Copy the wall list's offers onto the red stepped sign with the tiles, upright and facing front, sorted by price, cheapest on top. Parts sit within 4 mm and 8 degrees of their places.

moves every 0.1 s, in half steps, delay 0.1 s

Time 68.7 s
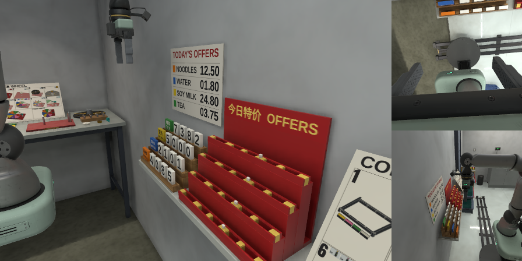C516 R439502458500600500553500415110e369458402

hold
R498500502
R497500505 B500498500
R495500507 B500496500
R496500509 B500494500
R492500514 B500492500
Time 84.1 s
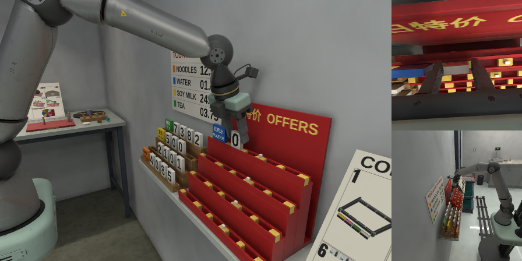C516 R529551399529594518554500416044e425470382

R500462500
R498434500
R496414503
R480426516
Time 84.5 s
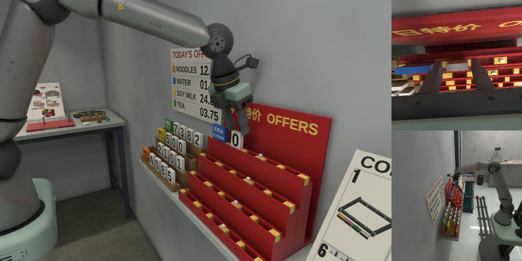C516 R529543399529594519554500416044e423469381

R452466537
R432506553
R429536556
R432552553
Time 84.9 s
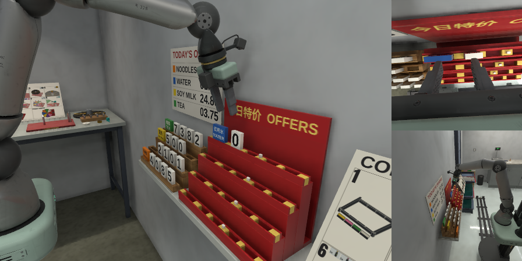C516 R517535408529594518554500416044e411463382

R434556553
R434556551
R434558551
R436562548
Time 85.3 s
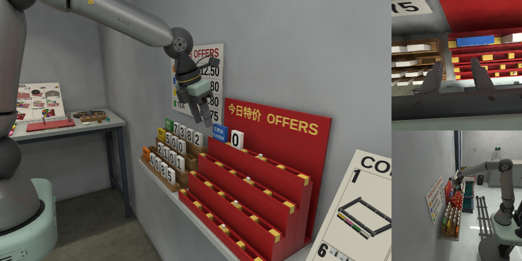C516 R503548419529594518554500416044e404461383

R439568546
R448574540
R461582531
R475584521
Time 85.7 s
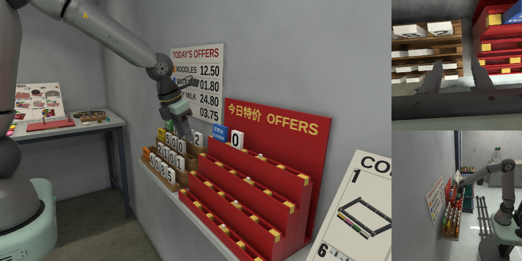C516 R491561428529594518554500416044e402461385

R489578508
R496562501
R500546500
R500528500
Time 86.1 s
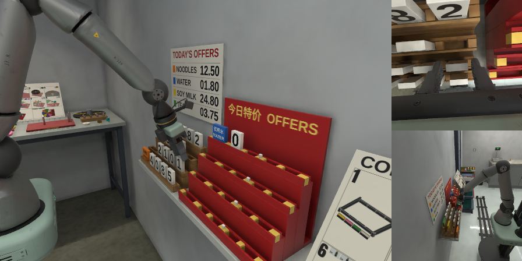C516 R488579430529594518554500416044e411464390

R500510500500502500500
hold
hold
hold
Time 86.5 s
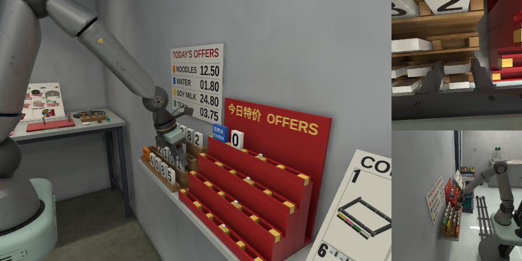C516 R488582430529594518553500415044e411465390

R500500500500500500482
hold
hold
hold
R500486500
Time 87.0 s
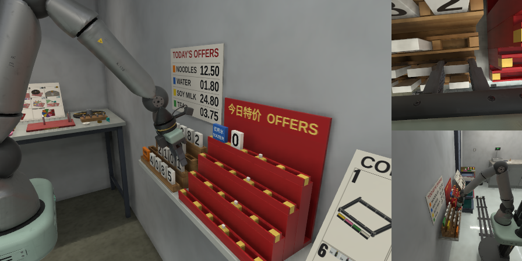C516 R488582430529594518553500415035e411465390

R500460500
R504434491
R510416478
R519412460
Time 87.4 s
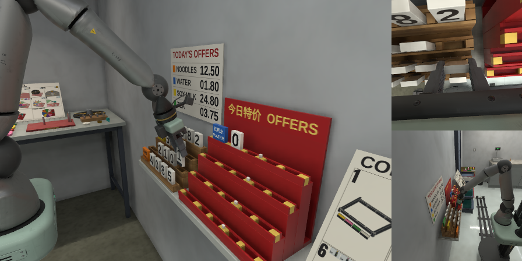C516 R488571429529594518553500415035e407463388

R528420442
R536432430
R541440425
R548444426
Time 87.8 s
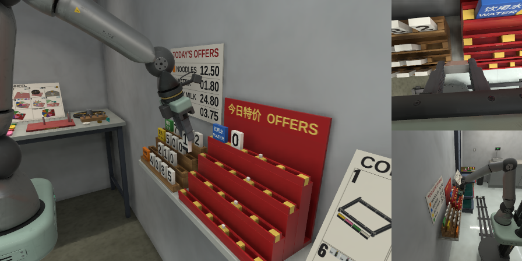C516 R495554416529594518553500415035e400460382

R555446431
R564448438
R571448444
R579450451
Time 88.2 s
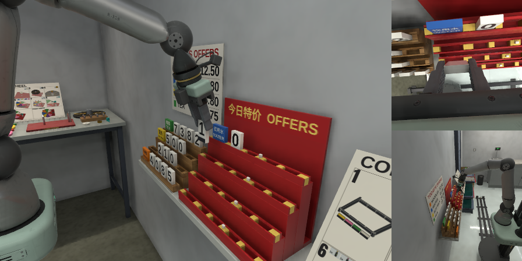C516 R510540400529594518553500415035e406462380

R584454456
R586464460
R591478461
R576506468
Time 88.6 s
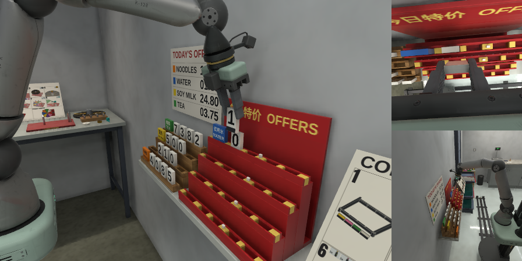C516 R529532390528594518553500415035e423468379

R545542482
R519554492
R506548497
R500530500
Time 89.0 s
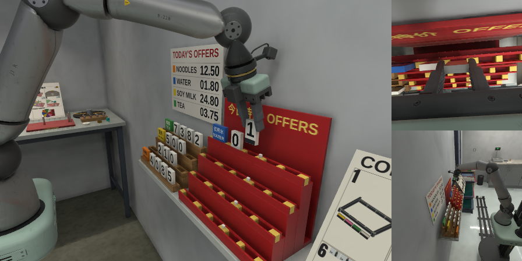C516 R536541388529594518553500415035e429472379

R498512500
hold
hold
R500508500
R500516500
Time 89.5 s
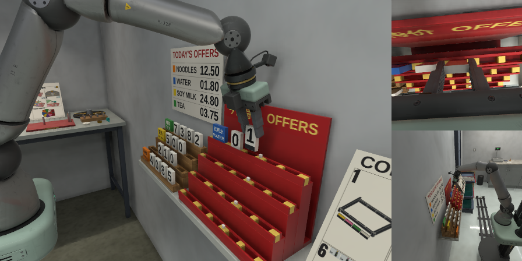C516 R536543388529594518553500415035e430472379

R500524500
R500526500
R500522500
R500516500
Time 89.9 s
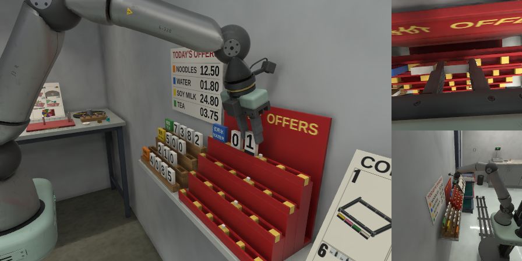C516 R536548388529594518553500415035e430472379

R500508500
hold
hold
R500500500500498500510
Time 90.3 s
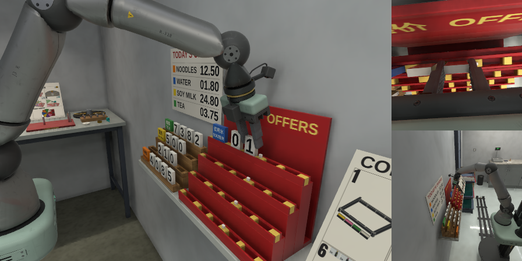C516 R536550388529594518553500415035e431473379

R500500500500498500509
hold
hold
R500486500
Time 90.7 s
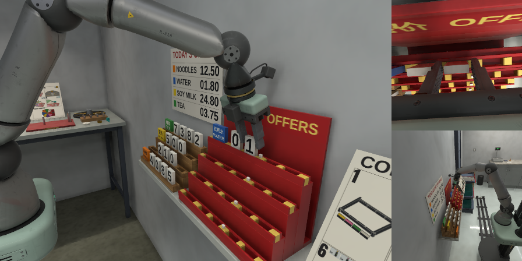C516 R536550388529594518554500416044e431473379

R500462500
R499434504
R494416511
R481422532
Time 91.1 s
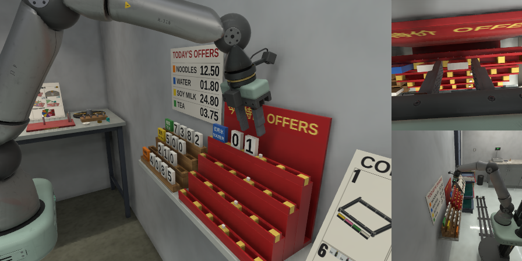C516 R535540388529594518554500416044e429472379

R462448560
R450478580
R447500587
R447512589
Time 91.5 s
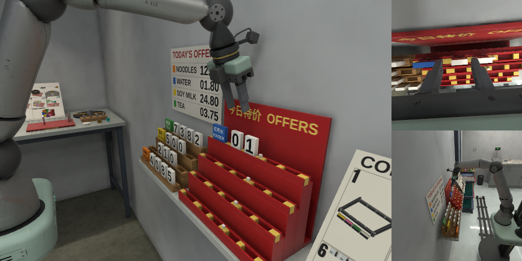C516 R527530402529594518554500416044e421467382

R447516589
R447518587
R446518585
R445518587
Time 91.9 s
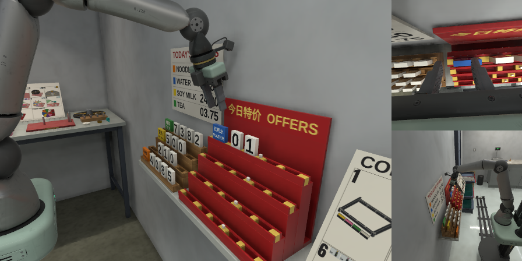C516 R513534424529594518554500416044e411464387

R445520587
R448526585
R450534582
R454550573
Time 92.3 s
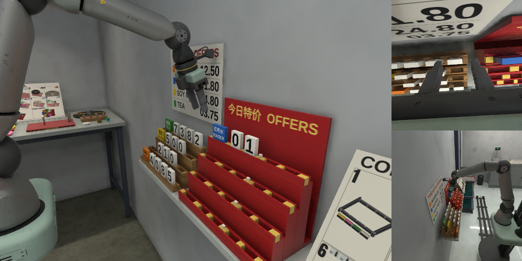C516 R501540443529594518554500416044e407463390

R465568555
R480580534
R492578514
R498564502
